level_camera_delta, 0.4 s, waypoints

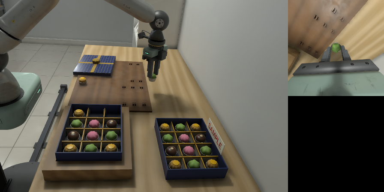R 75 432 892, 0 100 0, 64 0 77, 33. Base. Camera 528, 4 52 85, 100 -8 0

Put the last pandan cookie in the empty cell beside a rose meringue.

R450470430500500500497 B500500500
